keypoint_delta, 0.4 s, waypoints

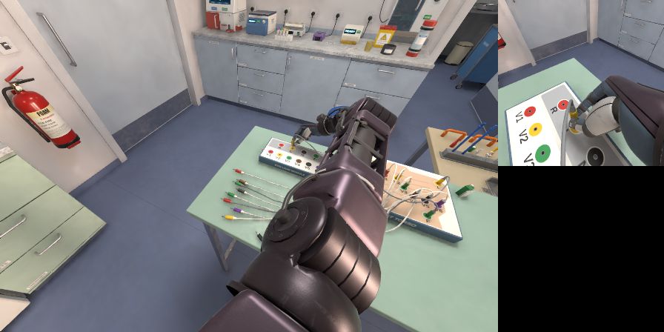R 188 496 584, -62 74 -26, -20 17 96, 1, tips 13 30 104, 13 49 106, 5 38 52, -8 36 47, -18 35 43. Base. Head -56 48. Camera 1412, 0 74 67, 100 0 0

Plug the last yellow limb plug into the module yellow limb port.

R503500494498504512500501504t501511496i502487496m500500500r500500500l500500500 B500500500
